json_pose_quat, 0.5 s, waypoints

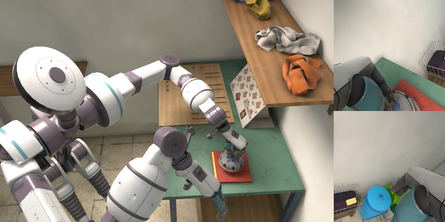R 686 100 458, 0 1 -100, 100 0 0, 119, tips 21 -14 152, 30 130 154, 6 130 155. L 558 550 127, 0 -1 -100, -94 -34 1, 0, tips 21 -45 153, 25 -69 155, 9 -55 84. Base. Camera 959 -336 1351, -50 52 -69, 75 66 -4
{"right": {"position": [0.686, 0.100, 0.458], "rotation": [0.002, -0.706, -0.708, -0.002], "gripper": 0.119, "thumb": [0.021, -0.014, 0.152], "index": [0.030, 0.130, 0.154], "middle": [0.006, 0.130, 0.155]}, "left": {"position": [0.558, 0.550, 0.127], "rotation": [0.003, 0.820, -0.573, 0.000], "gripper": 0.000, "thumb": [0.021, -0.045, 0.153], "index": [0.025, -0.069, 0.155], "middle": [0.009, -0.055, 0.084]}, "base": [0.000, 0.000, 0.000]}

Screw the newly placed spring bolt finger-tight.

{"right": {"position": [0.687, 0.100, 0.458]}, "left": {"rotation": [0.004, 0.819, -0.573, -0.001], "thumb": [0.025, -0.070, 0.143], "index": [0.029, -0.045, 0.145], "middle": [0.009, -0.055, 0.081]}}
